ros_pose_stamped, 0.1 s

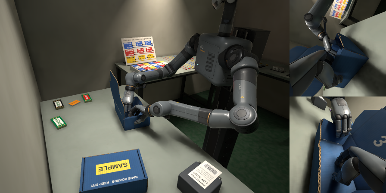R 560 -64 19, 1 -1 -100, 41 91 0, 25, tips 16 27 123, 25 68 124, 6 70 124, -15 70 121. L 546 87 54, 54 -12 -83, -18 95 -25, 14, tips 16 -31 122, 25 -61 123, 6 -61 123, -14 -60 121. Base. Camera 665 914 644, -18 -87 -46, -98 19 3
right_pose: {position: {x: 0.5605, y: -0.0635, z: 0.0187}, orientation: {x: 0.212, y: 0.977, z: -0.002, w: 0.004}}
right_gripper: {position: 0.0248}
right_thumb: {thumb_x: 0.0164, thumb_y: 0.0274, thumb_z: 0.1229}
right_index: {index_x: 0.0254, index_y: 0.0678, index_z: 0.1241}
right_middle: {middle_x: 0.0056, middle_y: 0.0696, middle_z: 0.1243}
right_ring: {ring_x: -0.0147, ring_y: 0.0701, ring_z: 0.1210}
left_pose: {position: {x: 0.5464, y: 0.0868, z: 0.0542}, orientation: {x: -0.124, y: 0.950, z: -0.096, w: 0.271}}
left_gripper: {position: 0.0138}
left_thumb: {thumb_x: 0.0158, thumb_y: -0.0307, thumb_z: 0.1220}
left_index: {index_x: 0.0248, index_y: -0.0610, index_z: 0.1231}
left_middle: {middle_x: 0.0056, middle_y: -0.0612, middle_z: 0.1232}
left_ring: {ring_x: -0.0138, ring_y: -0.0603, ring_z: 0.1210}
base: {forward: 0.0000, left: 0.0000, turn_left: 0.000}

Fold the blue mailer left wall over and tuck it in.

right_pose: {position: {x: 0.5590, y: -0.0665, z: 0.0045}, orientation: {x: 0.210, y: 0.978, z: -0.008, w: -0.003}}
right_gripper: {position: 0.0280}
right_thumb: {thumb_x: 0.0169, thumb_y: 0.0253, thumb_z: 0.1236}
right_index: {index_x: 0.0255, index_y: 0.0685, index_z: 0.1247}
right_middle: {middle_x: 0.0056, middle_y: 0.0689, middle_z: 0.1249}
right_ring: {ring_x: -0.0142, ring_y: 0.0702, ring_z: 0.1210}
left_pose: {position: {x: 0.5561, y: 0.0906, z: 0.0374}, orientation: {x: -0.121, y: 0.944, z: -0.069, w: 0.300}}
left_gripper: {position: 0.0001}
left_thumb: {thumb_x: 0.0191, thumb_y: -0.0510, thumb_z: 0.1153}
left_index: {index_x: 0.0240, index_y: -0.0508, index_z: 0.1196}
left_middle: {middle_x: 0.0056, middle_y: -0.0575, middle_z: 0.1216}
left_ring: {ring_x: -0.0138, ring_y: -0.0568, ring_z: 0.1192}
base: {forward: 0.0000, left: 0.0000, turn_left: -0.001}
